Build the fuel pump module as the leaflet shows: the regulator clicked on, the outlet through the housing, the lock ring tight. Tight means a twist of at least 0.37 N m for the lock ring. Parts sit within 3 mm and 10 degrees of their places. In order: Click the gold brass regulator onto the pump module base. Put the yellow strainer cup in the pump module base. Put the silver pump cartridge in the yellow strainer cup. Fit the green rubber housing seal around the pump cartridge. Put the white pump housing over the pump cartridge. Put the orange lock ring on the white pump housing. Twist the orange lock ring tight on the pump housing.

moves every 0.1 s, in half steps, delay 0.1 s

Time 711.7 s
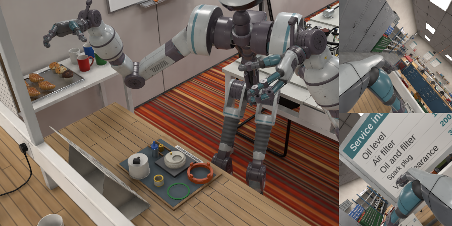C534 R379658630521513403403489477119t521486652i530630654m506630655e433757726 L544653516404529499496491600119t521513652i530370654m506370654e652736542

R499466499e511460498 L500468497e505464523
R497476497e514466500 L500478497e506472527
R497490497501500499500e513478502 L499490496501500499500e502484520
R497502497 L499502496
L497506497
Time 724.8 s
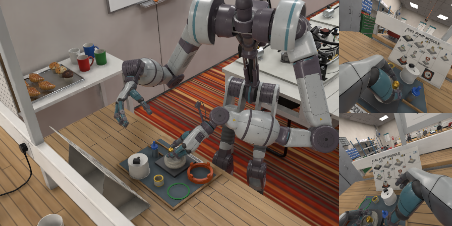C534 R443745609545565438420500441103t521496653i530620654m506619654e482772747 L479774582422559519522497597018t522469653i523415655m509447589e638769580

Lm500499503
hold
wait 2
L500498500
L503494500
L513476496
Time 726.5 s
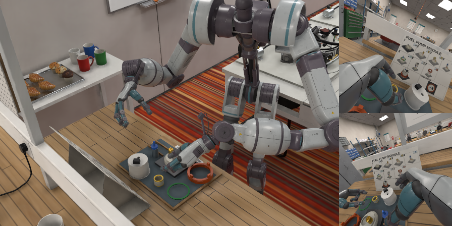C534 R443746609545565439419500441103t521496653i530620654m506619654e482773747 L475764550424557533539499592034t521479653i522404655m509446593e641748557

L498556480500510503500
L501536499
hold
hold
hold
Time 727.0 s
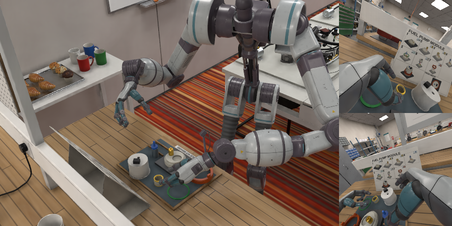C534 R444745609545565439420500441103t521496653i530620654m506619654e482773747 L474775545426555539547500589034t521479653i522404655m509446593e641745555

hold
hold
L487510507
L475522515
L468530519
L467530517e469520510
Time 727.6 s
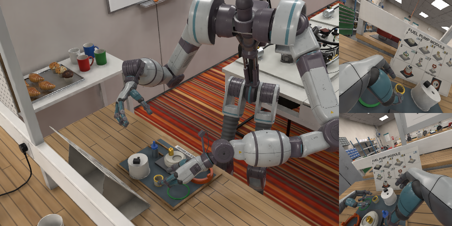C534 R444745609545565439419500441103t521496653i530620654m506619654e482773747 L471777546426555539546500589034t521479653i522404655m509446593e639747557

L473526515e471514507
L478518512e477514508
L490512507e488510508
Le496506504
hold
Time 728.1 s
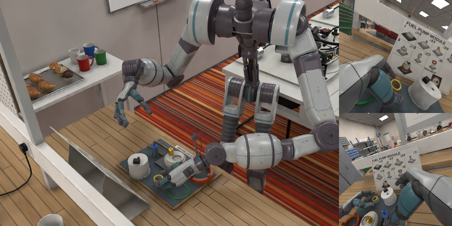C534 R443746609545565439420500441103t521496653i530620654m506619654e482773747 L465783549426555539546500589034t521479653i522404655m509446593e633751559

Lt500496500i500503500
Lt500492500i500506500
Lt500490500i501509500
Lt500489500i501510500
Lt500496500
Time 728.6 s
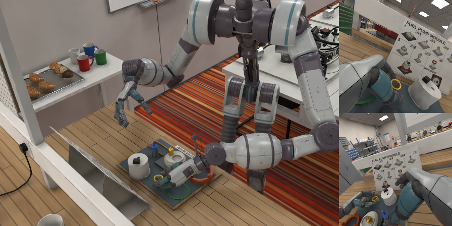C534 R443745609545565438420500441103t521496653i530620654m506619654e482773747 L465782549426555539546500589024t521472653i522410655m509446593e633752559

Lt500501500i500502500
Lt501494498i501508498m500500499
Lt501486496i502515496m500501496
Lt502481495i503519495
Lm500500496
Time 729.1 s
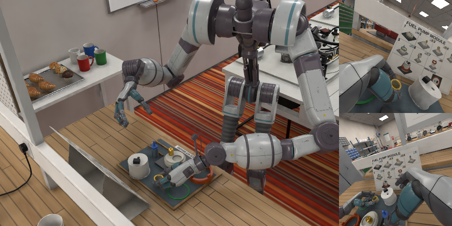C534 R443745609545565439420500441103t521496653i530620654m506619654e482773747 L465782549426555539546500589018t521469653i523415655m509446591e633752559

Lt501484496i502515496m500500496
Lt501490498i501510498m500500496
Lt501493499i501508499m500500496
Lm500500496
L500490500m500500496
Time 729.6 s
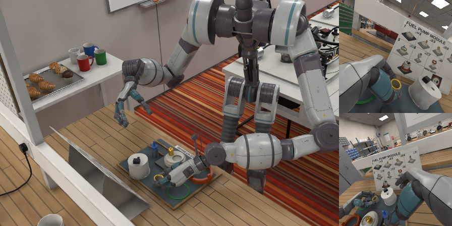C534 R444745609545565439420500441103t521496653i530620654m506619654e482773747 L465782549426555539546500589018t521469653i523415655m509446584e633752559

L500470500m500500497
L504448504t501491498i501508498m500499497
L511432512
L526438531
L545458557e544498509
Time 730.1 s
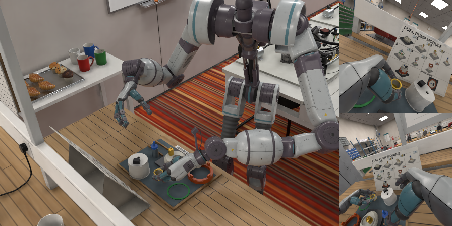C534 R443745609545565438420500441103t521496653i530620654m506619654e482773747 L466774550426555538546500589018t521469653i523415655m509445579e634749557

L560484578t501489498i501511498m500499500e557512523
L564492583t501487498i501513497
L560500576t502485497i502515497
L550500565t502484496i503517496
L538508549t502482495i503519495
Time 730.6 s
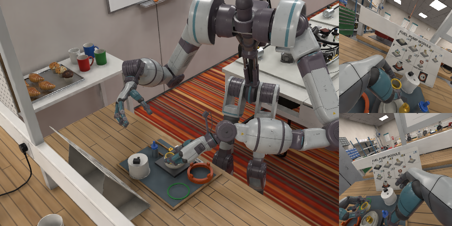C534 R444745609545564438420500441103t521496653i530620654m506619654e482773747 L479768567426555538546501589018t521468653i523416655m509444579e646753563

L524514532t502481495i503519495e523506516
L512516516
hold
L500504503
hold
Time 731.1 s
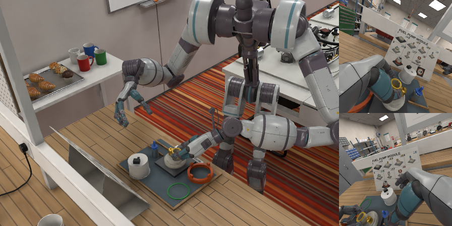C534 R444745609545565438420500441103t521496653i530620654m506619654e482772747 L485770575426555538546500589018t522468653i523416655m509444579e652755568

hold
L500500500500500497500
L499502501497500491500
L499504501496500490500
L497508500495500491500
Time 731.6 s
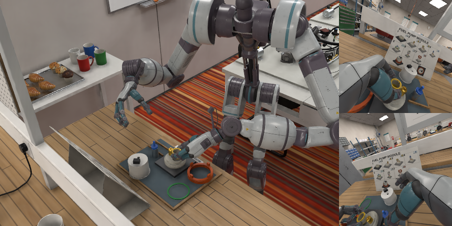C534 R444745609545565439419500441103t521496653i530620654m506619654e482772747 L485770575428558538546500589018t522468653i523416655m509444579e651754567

L499510499497500494500
L500510500
L500510500
L500510500
L500508500
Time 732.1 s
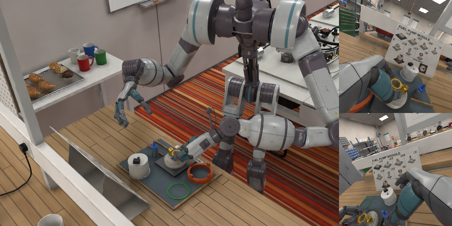C534 R444745609545565439420500441103t521496653i530620654m506619654e482772747 L485773575430561537546499589018t522468653i523416655m509444579e650754566

L500510500
L500508500
L500506500
hold
hold
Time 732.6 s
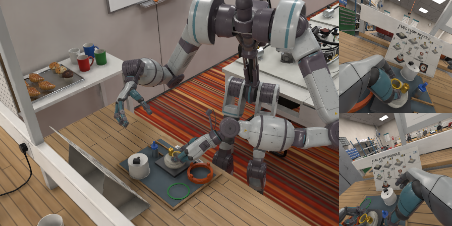C534 R444745609545565439420500441103t521496653i530620654m506619654e482772747 L485775575430561537546500589018t522468653i523416655m509444579e650755567

hold
Lt502486497i502515496
Lt501495499i501505499
L500500500t500501500i500499500
hold
Li500499500
Lt500501500
Lt500503500i499498500
Lt500507500i499493500m500501504
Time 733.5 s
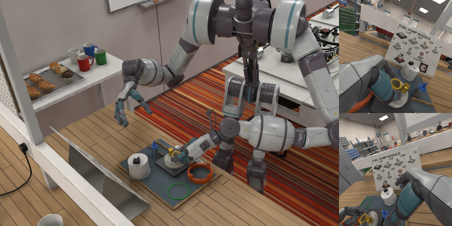C534 R444745609545565439420500441103t521496653i530620654m506619654e482772747 L485775575430561537546499589021t522470653i523413655m509444579e650755567

Lt500507500i499493499m500500507
Lt500504500i499496499m500500507
Lm500500507
Lm500501506
Li500501500m500501505
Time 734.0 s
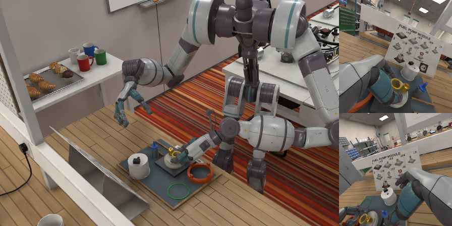C534 R444745609545565439420500441103t521496653i530620654m506619654e482772747 L485775575430561537546499589031t521477653i522407654m509445588e650755567

hold
Lm500500502
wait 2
L500498500
L501494499
L513474493
L519454491500502500500t500499500e515468475
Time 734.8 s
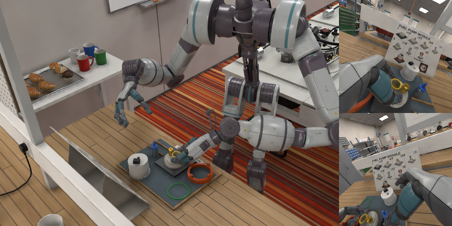C534 R443745609545565439420500441103t521496653i530620654m506619654e482772747 L485774575430561537546499589030t521477653i522407654m509446593e650755567

L493450504499510501500t500497500i500501500e491464461
L454464524501520501500t501492499i501507499m500500497
L416484545503526503500t499500500i500499500m499500500
L402496553503526503500t500502501i500499501m500500501e403496470
L418512547501526504500t499504501
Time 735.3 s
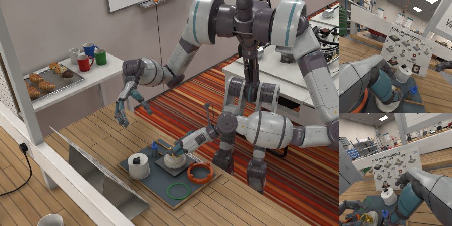C534 R444745609545565439419500441103t521496653i530620654m506619654e482773747 L479765578433559545556500583023t522472653i522411654m508446591e643749559

L447520528501522504500
L477518511503514503500
L494508503501506501500
hold
hold
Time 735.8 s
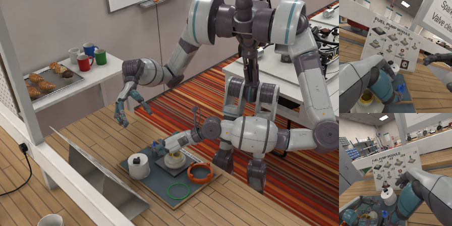C534 R444745609545565439420500441103t521496653i530620654m506619654e482773747 L467768586440557555568500574029t521476654i522408655m509446593e631747555

L500500500
L496506504
L488516514
L481526521
L476530525
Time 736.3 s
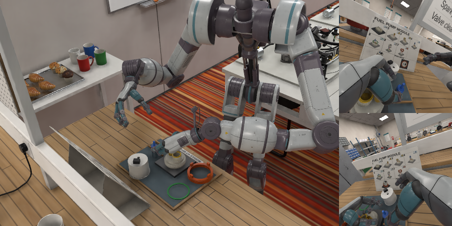C534 R444745609545565439420500441103t521496653i530620654m506619654e482773747 L466770587440557555568500574029t521476654i522408655m509446593e630748556

L477528522
L480522519
L488514511
hold
hold
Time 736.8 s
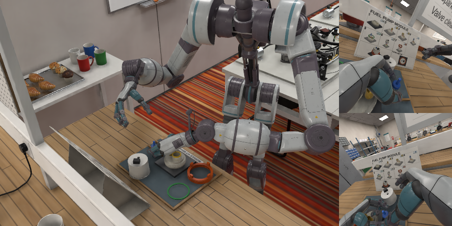C534 R443745609545565439419500441103t521496653i530620654m506619654e482773747 L461776592440557555568500574029t521476654i522408655m509446593e625754560

hold
Lt500494500i500505500
Lt500491500i500508500
Lt500489500i501510500
Lt500494500
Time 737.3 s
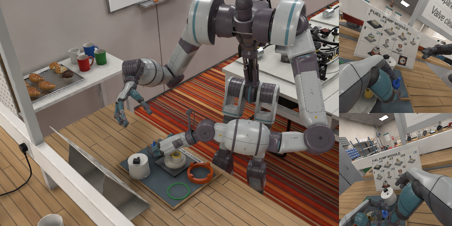C534 R443745609545565439420500441103t521496653i530620654m506619654e482773747 L461776592440557555568500574019t521469654i522414655m509446593e625754560

Lt500495500i501506500
Lt501497499i501505499
Lt501488496i502513496m500500497
Lt502480493i503521493m500501496
Lt502476493i503522493m500501496
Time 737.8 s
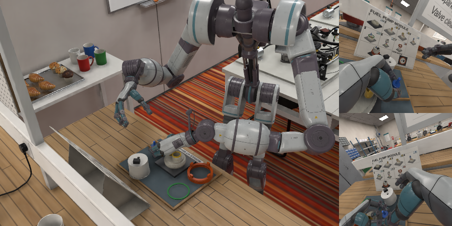C534 R443746609545565439420500441103t521496653i530620654m506619654e482773747 L461776592440557555568500574011t521465653i523420655m509446591e625754560

L500500500m500500496
Lm500500496e499494496
Lm500500496
Lt503478493m500500496
L500496500
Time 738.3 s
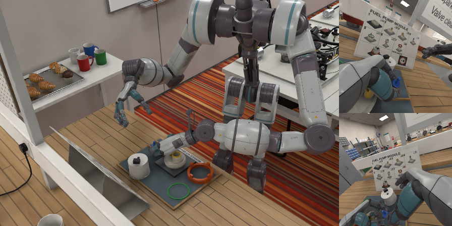C534 R443745609545565438420500441103t521496653i530620654m506619654e482772747 L461776592440557555568500574010t521464653i523420655m509446585e625754560

L500476500500498500500i504523492m500500496
L500450500500496500500
L500422500500494500500e491484484
L507408496500494500500m500499498e492476477
L530408480500492500500e518468475
